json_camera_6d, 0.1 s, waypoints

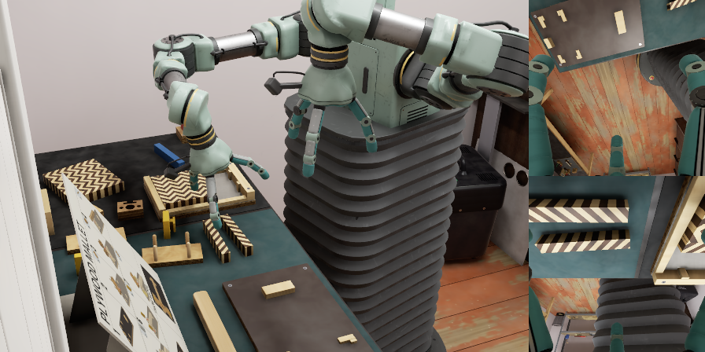R -83 46 1457, 29 78 55, 13 -60 79, 142, tips 0 -98 137, 84 49 137, -84 49 137. L 102 -48 1125, 0 88 47, -61 -38 70, 142, tips 0 82 147, 71 -41 147, -71 -41 147. Base. Camera 812, 0 -88 -47
{"right": {"position": [-0.083, 0.046, 1.457], "rotation": [-0.949, 0.156, 0.273, 0.127, -0.603, 0.787], "gripper": 0.142, "thumb": [0.000, -0.098, 0.137], "index": [0.084, 0.049, 0.137], "middle": [-0.084, 0.049, 0.137]}, "left": {"position": [0.102, -0.048, 1.125], "rotation": [-0.796, 0.285, -0.534, -0.605, -0.380, 0.700], "gripper": 0.142, "thumb": [0.000, 0.082, 0.147], "index": [0.071, -0.041, 0.147], "middle": [-0.071, -0.041, 0.147]}, "base": [0.000, 0.000, 0.000]}

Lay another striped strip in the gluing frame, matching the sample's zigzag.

{"right": {"position": [-0.073, 0.080, 1.416], "rotation": [-0.951, 0.158, 0.264, 0.122, -0.594, 0.795], "gripper": 0.142, "thumb": [0.000, -0.098, 0.137], "index": [0.084, 0.049, 0.137], "middle": [-0.084, 0.048, 0.137]}, "left": {"position": [0.102, -0.048, 1.125], "rotation": [-0.796, 0.284, -0.534, -0.605, -0.379, 0.700], "gripper": 0.142, "thumb": [0.000, 0.082, 0.147], "index": [0.071, -0.041, 0.147], "middle": [-0.071, -0.041, 0.147]}, "base": [0.000, 0.000, 0.000]}
